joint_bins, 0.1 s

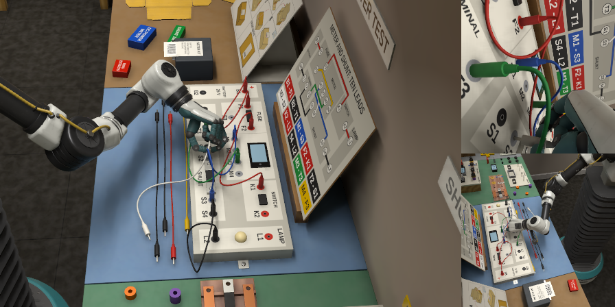R joints 1 44 76 -9 -97 54, 244 -663 60, -63 -21 -75, 24 -97 6, 0, tips 17 35 106, 19 56 108, 7 46 63, -10 43 55, -22 42 51. Torso joints 462. Base. Camera -842 -873 1131, 71 10 -69, 17 -98 3

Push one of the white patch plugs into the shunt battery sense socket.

129 127 127 126 128 127 0 128 128 128 128 128 128 128 128 128 128 128 128 128 128 128 128 128 128 128
